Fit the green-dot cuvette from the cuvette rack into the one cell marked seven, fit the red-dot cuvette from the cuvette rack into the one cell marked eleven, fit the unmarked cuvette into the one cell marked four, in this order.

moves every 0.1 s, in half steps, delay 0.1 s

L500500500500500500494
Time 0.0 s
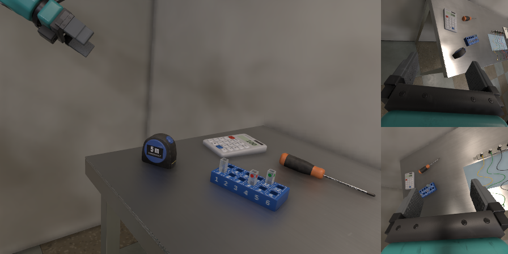C518 R552482314557563553552522417094 L440510436585553504526465410094

L504500496
L512502492500498500493
L527506482501498501500
L543510467503496500494
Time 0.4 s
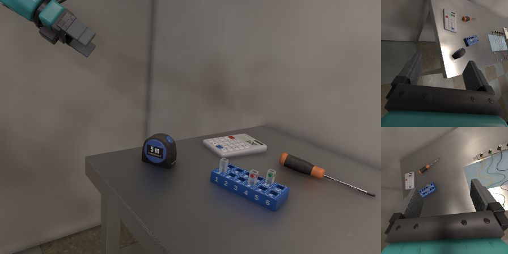C518 R552482314557563553552522417094 L444510434585553505527465410082

L558514454504494502500
L571518442504494502494
L578518434505492503500
L581520431505492506493
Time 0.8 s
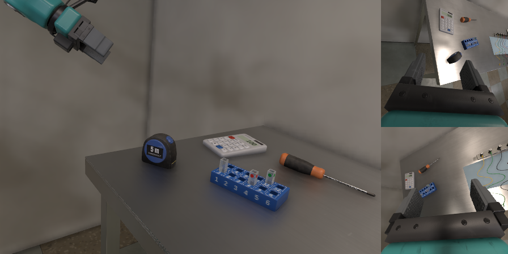C518 R552482314557563553552522417094 L459514422583554512533469411069

L579520433505492506500
L581522431508490506494
L581522431508490506500
L579522433507490507494
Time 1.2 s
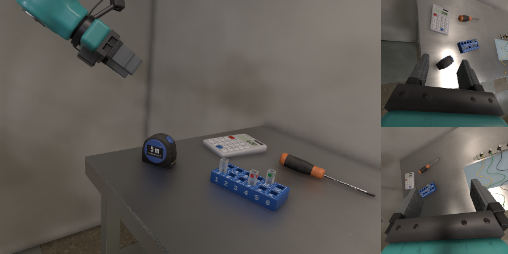C518 R552482314557563553552522417094 L476519407579558520540475412056

L581524431508488509500
L579526433509488510494
L581528431509488508500
L579528435509486508494
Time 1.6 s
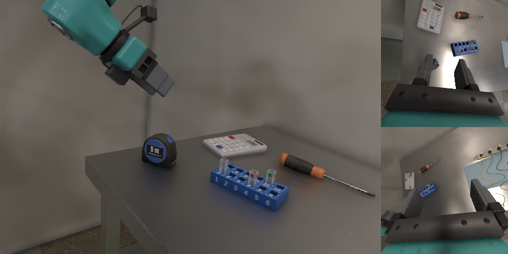C518 R552482314557563553552522417094 L494525392573561531550484415044

L582532435508484509500
L580536440508482509494
L580540442508482509500
L580542448507482507493
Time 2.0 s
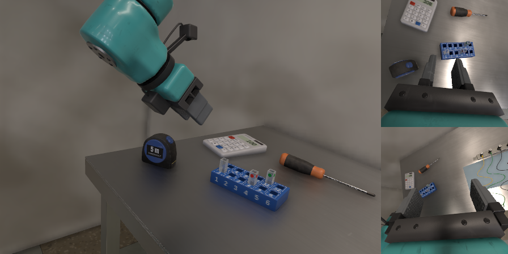C518 R552482314557563553552522417094 L512533378563564544562493422032

L578546455507480507500
L572546463504480507500
L561546473501480504500
L546538486501484501500
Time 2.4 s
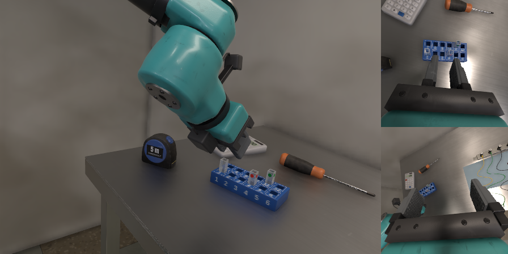C518 R552482314557563553552522417094 L528543370551566554573499432025

L535528491501488501500
L520518496501492501500
L510510499
hold
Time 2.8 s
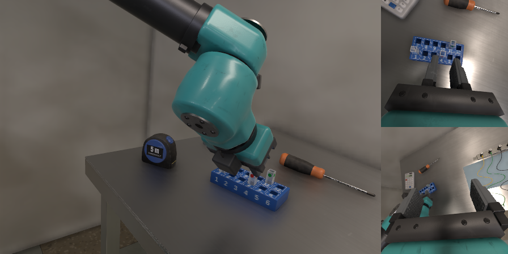C518 R552482314557563553552522417094 L533548368547566558577501437025

hold
hold
L508500506
L519500515499500501500
L534498526497500503500
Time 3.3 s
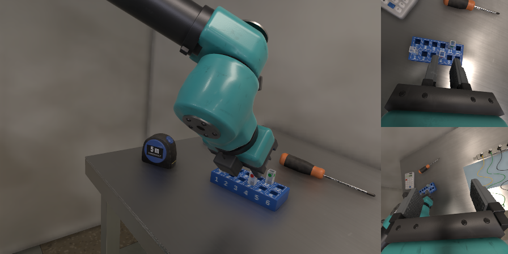C518 R552482314557563553552522417094 L534547369547566558577501437025

L547496535494500502500
L550500538494500502500
L543502534497500503500
L531504523497500503500
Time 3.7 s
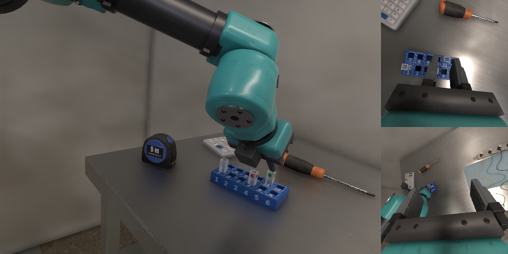C518 R552482314557563553552522417094 L544547377545570556578500437025

L519508515
hold
hold
L500498500
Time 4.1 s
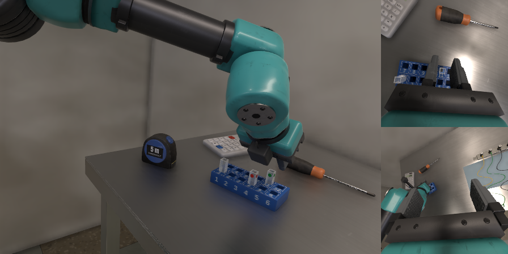C518 R552482314557563553552522417094 L547548379544571555578500437025

hold
L500502500
L500512500
L501520499
L501524499
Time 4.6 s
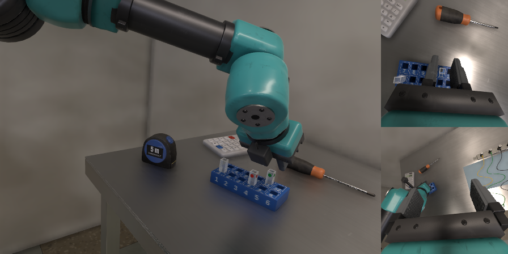C518 R552482314557563553552522417094 L547550379545571555578500437025

L500522500500500500495
L500518500
L500510500500500500484
L500506500
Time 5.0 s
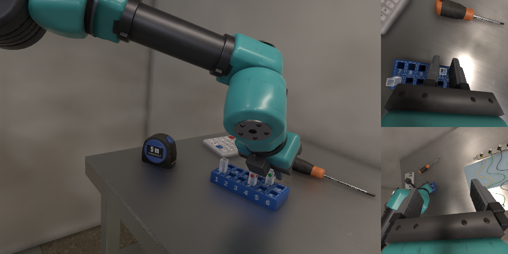C518 R552482314557563553552522417094 L548554379545571555578500437016

L500504500
hold
L500504500500500500497
L500504500500500500497
L500504500500500500497
L500504500500500500497
L500500500500500500497
L500494500500500500497
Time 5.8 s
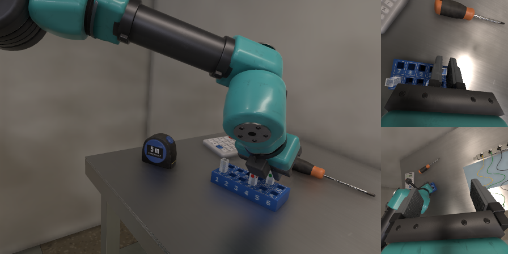C518 R552482314557563553552522417094 L548554379545570555578500437012

L500484500500500500497
L500476500500500500497
L500472500500500500497
L497472503500500500497
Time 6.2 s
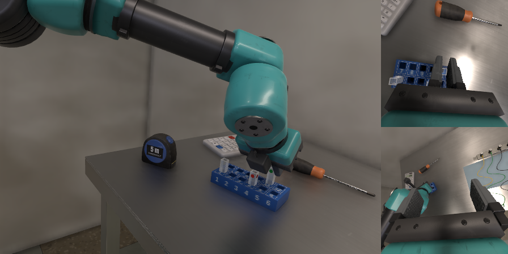C518 R552482314557563553552522417094 L547550379545570555578500437012

L487474512500500500497
L475480523500500500497
L460488533499500501497
L451492541499500501497
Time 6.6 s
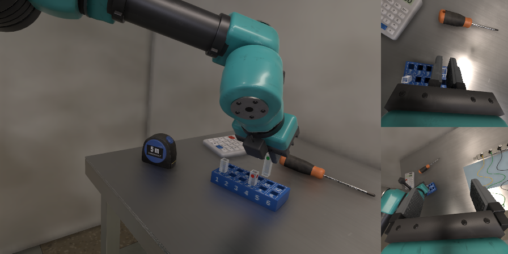C518 R552482314557563553552522417094 L544545382545570555578500437012

L451496541500500500497
L457502533500500500497
L466506528500500500497
L475508523500500500497
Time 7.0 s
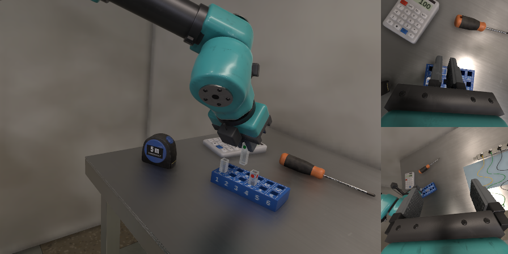C518 R552482314557563553552522417094 L533545391545570555577500437012

L487508512500500500497
L493506507500500500497
L497506503499500501497
L499502501499500501497
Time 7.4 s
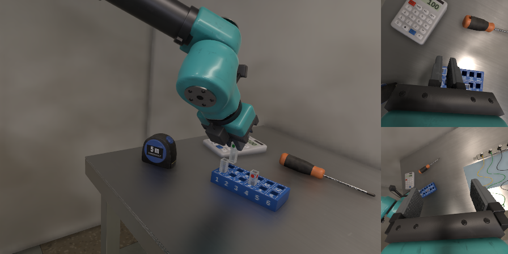C518 R552482314557563553552522417094 L531547393545570555577500437012

L500502500500500500497
L500500500500500500497
L501500499500500500497
L500504500500500500497
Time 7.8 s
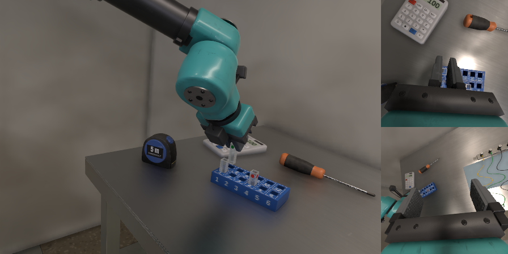C518 R552482314557563553552522417094 L531547393545571554577500437012

L500508500500500500497
L501508501500500500497
L501510501500500500497
L500512500500500500497
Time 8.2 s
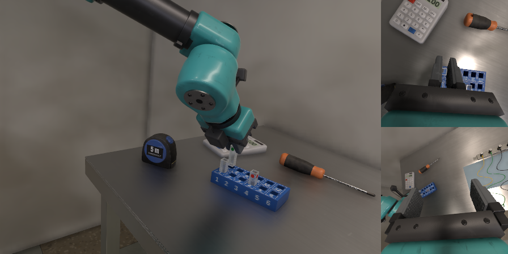C518 R552482314557563553552522417094 L531549393545571554577500437012

L500512500500500500497
hold
L500508500
hold
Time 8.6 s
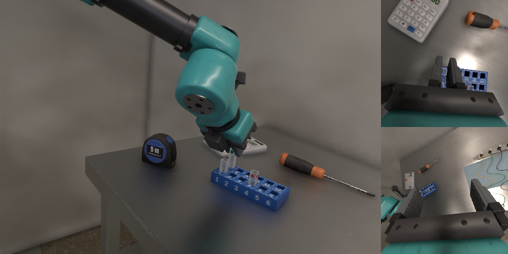C518 R552482314557563553552522417094 L531550393545571554577500437012

L500500500500500500497
L500502500500500500497
L500510500500500500497
L500516500500500500497
L500516500500500500497
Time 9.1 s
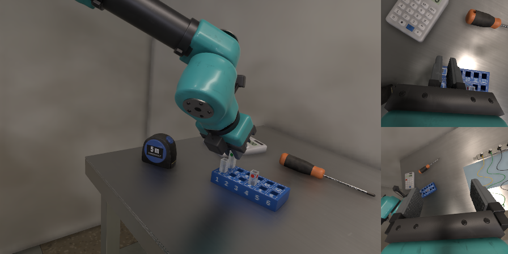C518 R552482314557563553552522417094 L531552393545571554577500437012

L500514500500500500497
L500508500500500500497
L500502500500500500497
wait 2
L500502500500500500514
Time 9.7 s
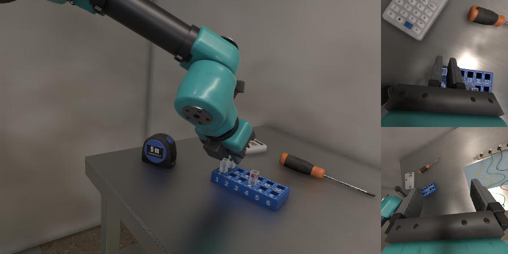C518 R552482314557563553552522417094 L531554393545571554577500436012

hold
hold
hold
hold
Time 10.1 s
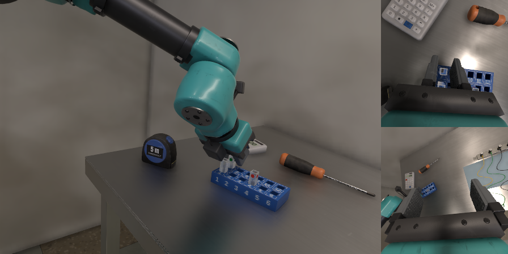C518 R552482314557563553552522417094 L531554393545571554577500436026

hold
L500492500
L500484500
L500476500
L500470497
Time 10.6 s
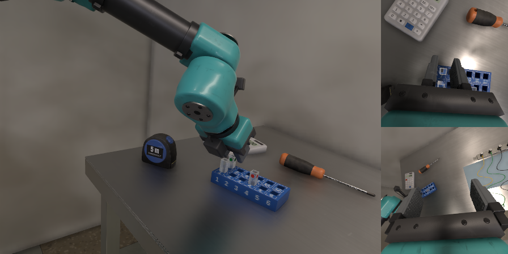C518 R552482314557563553552522417094 L531551393545571554577500437026

L508468482
L516472467
L524484452
L529494442
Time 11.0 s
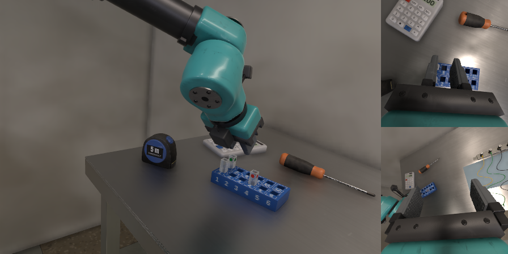C518 R552482314557563553552522417094 L534545387545571554577500437026

L526504448
L521508460
L513512475
L506512486
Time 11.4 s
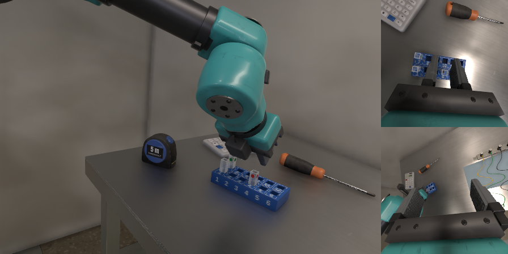C518 R552482314557563553552522417094 L538547377545571554577500437026

hold
hold
hold
L500512500
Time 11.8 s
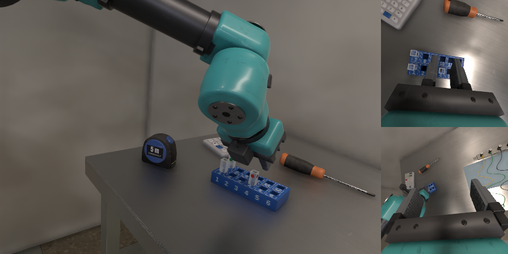C518 R552482314557563553552522417094 L539548377545571554577500436026

L500522500
L500528500
L500524500500500500495
L500516500
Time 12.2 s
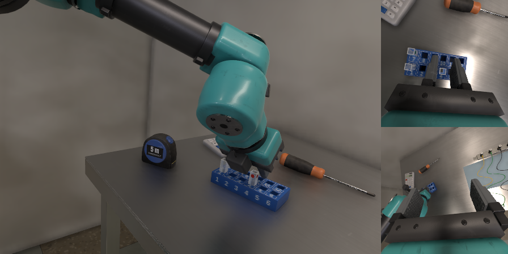C518 R552482314557563553552522417094 L539553377545571554577500437025

L499508499500500500484
L499506499
L500504500
hold
L500504500500500500497
L500504500500500500497
L500504500499500501497
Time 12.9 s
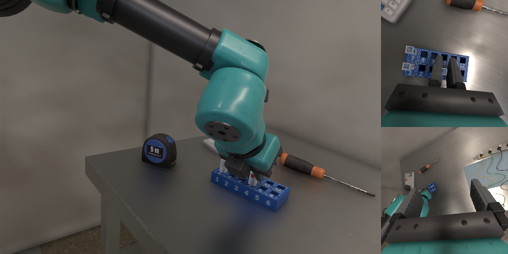C518 R552482314557563553552522417094 L539554377545571555577500437012

L500504500499500501497
L500504500500500500497
L500504500500500500497
L500504500500500500497
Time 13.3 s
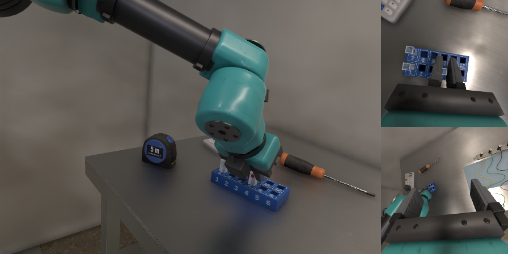C518 R552482314557563553552522417094 L539554377545571555577500437012

L500500500500500500497
L500494500500500500497
L500484500500500500497
L500476500500500500497
L500472500500500500497
L504472502500500500497
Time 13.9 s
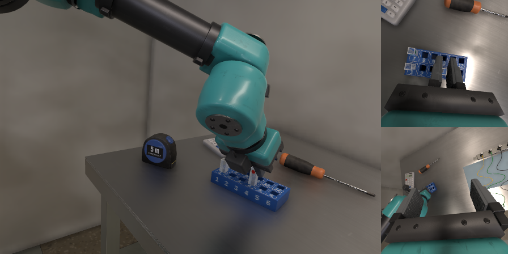C518 R552482314557563553552522417094 L539550377545571554577500437012

L518474505500500500497
L532480509500500500497
L538492509500500500497
L535502509500500500497
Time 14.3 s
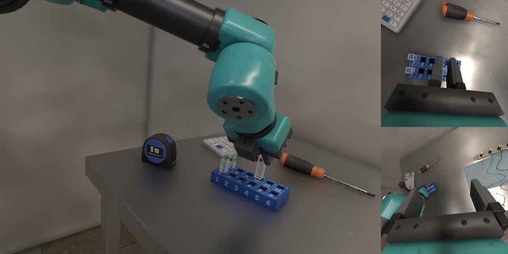C518 R552482314557563553552522417094 L543545378545571554577500437012

L524508506500500500497
L510508502500500500497
L503504500500500500497
hold
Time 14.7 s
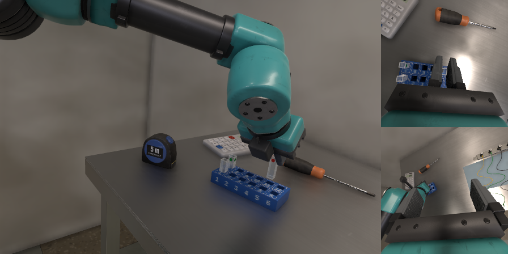C518 R552482314557563553552522417094 L548547379544571554577500437012

L500500500
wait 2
L500504500
L500508500500500500497
L500512500500500500497
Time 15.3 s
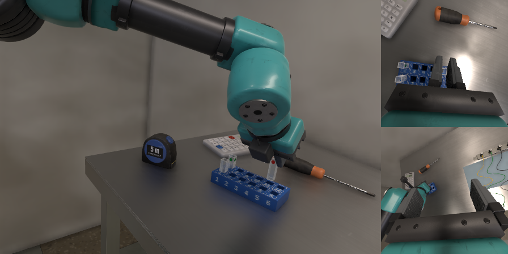C518 R552482314557563553552522417094 L548548379544571554577500437012

L500510500500500500497
L500512500500500500497
L500512500500500500497
L500508500500500500497
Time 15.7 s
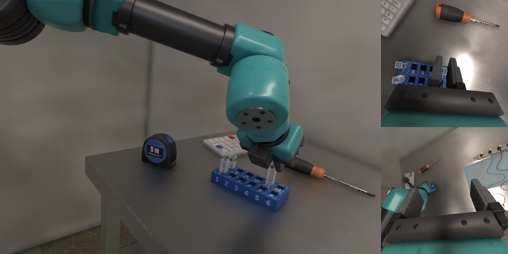C518 R552482314557563553552522417094 L548550379544571554577500437012

L500502500500500500497
L500500500500500500497
L500500500500500500497
L500502500500500500497
L500508500500500500497
L500516500500500500497
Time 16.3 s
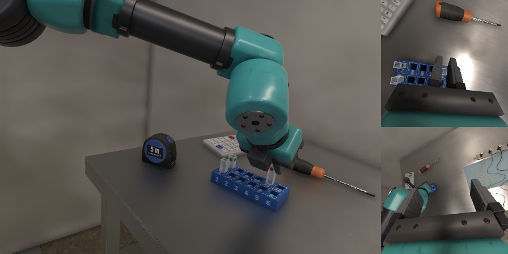C518 R552482314557563553552522417094 L548551379544571554577500437012

L500518500500500500497
L500514500500500500497
L500508500500500500497
L500502500500500500497
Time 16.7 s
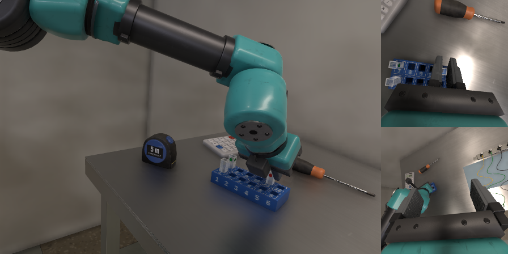C518 R552482314557563553552522417094 L548554379544571554577500437012

L500502500
hold
L500502500500500500514
hold
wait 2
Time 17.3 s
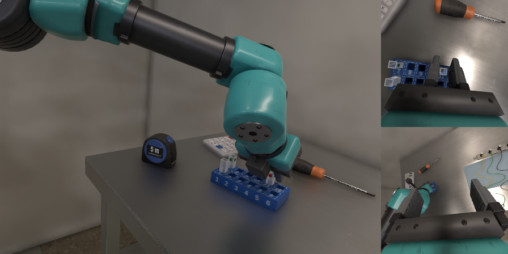C518 R552482314557563553552522417094 L548554379544571554577500437026

hold
hold
L500492500
L500486500
L500476500
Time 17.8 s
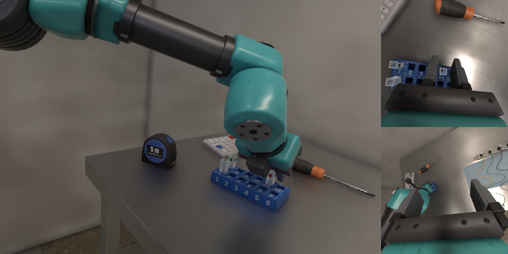C518 R552482314557563553552522417094 L548553379544571554577500437026

L496470501
L480466507
L458470516
L436480524499500501500
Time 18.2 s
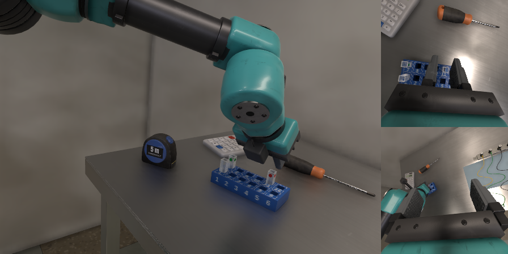C518 R552482314557563553552522417094 L543546381545571555577500437026

L423494528
L430504527499500501500
L444512521
L465514512
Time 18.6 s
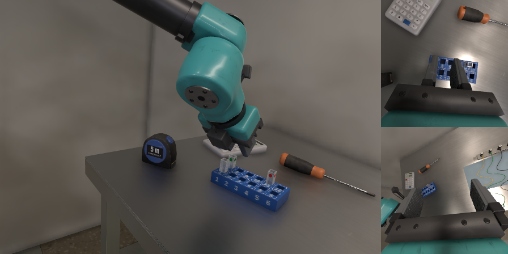C518 R552482314557563553552522417094 L528546386545572554577500436026

L483514507
L493508504
hold
hold
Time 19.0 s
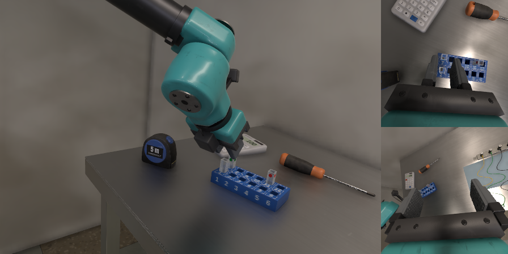C518 R552482314557563553552522417094 L526548387544572554577500437026

hold
L501510501
L501522501
L500526500
L501522499500500500495
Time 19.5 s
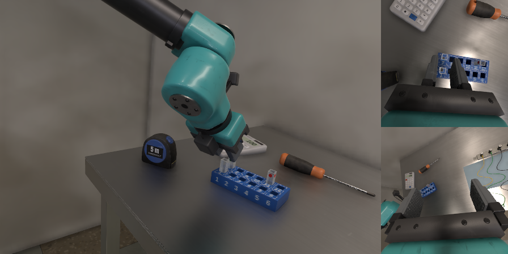C518 R552482314557563553552522417094 L526551387544572554577500437026

L501516499
L500510500500500500487
L500506500
L500504500
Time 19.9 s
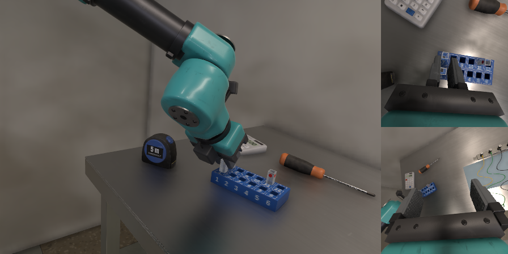C518 R552482314557563553552522417094 L526554387544572554577500437012

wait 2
L500500500
L500494500
L500484500
L500476500
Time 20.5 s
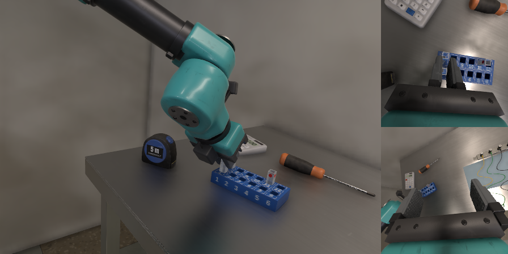C518 R552482314557563553552522417094 L526553387544572554577500437012

L500474500
L503472497
L515472487
L530478476
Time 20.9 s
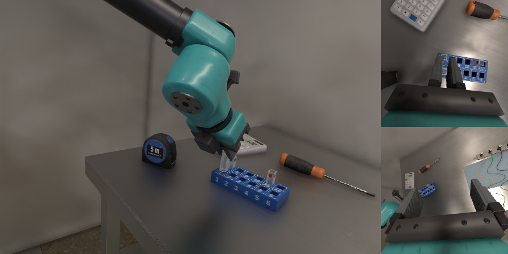C518 R552482314557563553552522417094 L527547387544572554577500437012

L539490468
L543496464
L539502468
L530506476
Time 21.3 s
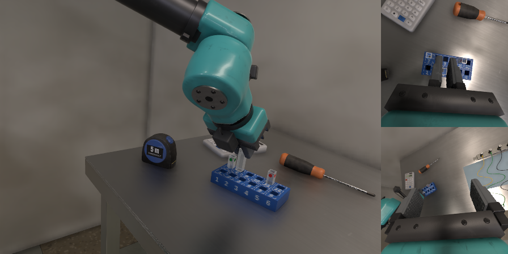C518 R552482314557563553552522417094 L535545380544572554577500437012

L518508484
L509508492
L504504499
hold
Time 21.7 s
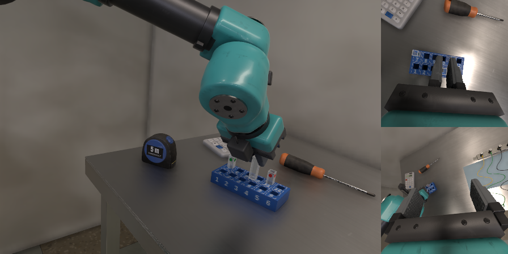C518 R552482314557563553552522417094 L539547377544572554577500437012

hold
hold
L499504499
L499510499
L500512500
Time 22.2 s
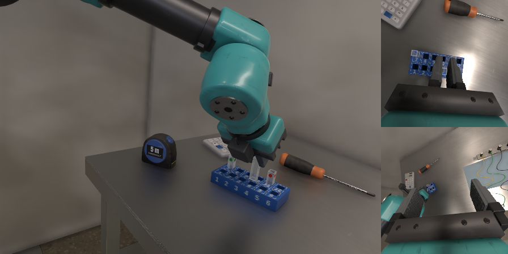C518 R552482314557563553552522417094 L539547377544572554577500437012

L500510500
L500510500
L500512500
L500508500
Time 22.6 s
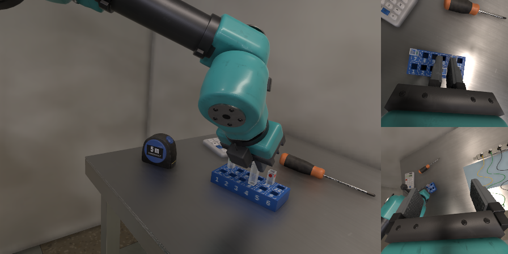C518 R552482314557563553552522417094 L539550377544572554577500437012

hold
L500500500
hold
L500502500
L500508500
L500516500
